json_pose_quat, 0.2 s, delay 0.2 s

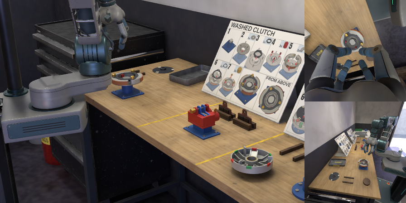R 334 214 212, 13 10 -99, -52 86 2, 36, tips 0 -28 158, 27 0 158, 0 28 158, -28 0 158. Base. Camera 26 -1599 654, 22 91 -35, 97 -25 -5
{"arm": {"position": [0.334, 0.214, 0.212], "rotation": [0.077, -0.267, 0.960, 0.030], "gripper": 0.036, "thumb": [0.000, -0.028, 0.158], "index": [0.027, 0.000, 0.158], "middle": [0.000, 0.028, 0.158], "ring": [-0.028, 0.000, 0.158]}, "base": [0.000, 0.000, 0.000]}

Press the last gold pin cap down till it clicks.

{"arm": {"position": [0.344, 0.202, 0.203], "rotation": [0.131, -0.266, 0.954, 0.048], "gripper": 0.040, "thumb": [0.000, -0.029, 0.158], "index": [0.029, 0.000, 0.158], "middle": [0.000, 0.030, 0.157], "ring": [-0.030, 0.000, 0.158]}}
